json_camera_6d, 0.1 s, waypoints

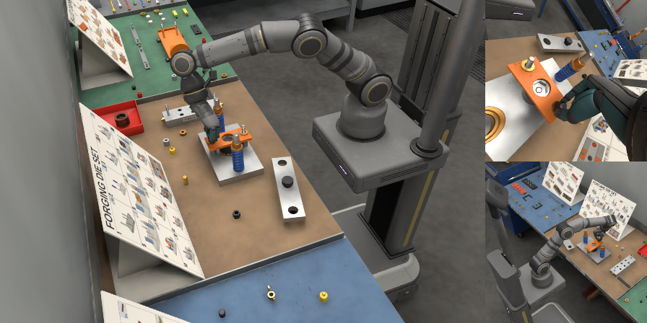R -87 -68 1149, -4 61 79, 53 68 -51, 5, tips 12 26 104, 13 51 106, 5 37 60. Base. Camera 825, -5 -73 -69
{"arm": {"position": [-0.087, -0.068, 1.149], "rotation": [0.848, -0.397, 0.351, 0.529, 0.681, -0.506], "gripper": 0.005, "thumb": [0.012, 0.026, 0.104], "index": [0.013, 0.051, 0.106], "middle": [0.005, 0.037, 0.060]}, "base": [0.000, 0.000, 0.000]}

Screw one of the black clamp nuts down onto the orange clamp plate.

{"arm": {"position": [-0.087, -0.069, 1.149], "rotation": [0.993, -0.114, 0.041, 0.116, 0.795, -0.596], "gripper": 0.000, "thumb": [0.014, 0.038, 0.100], "index": [0.015, 0.036, 0.101], "middle": [0.005, 0.037, 0.058]}, "base": [0.000, 0.000, 0.000]}
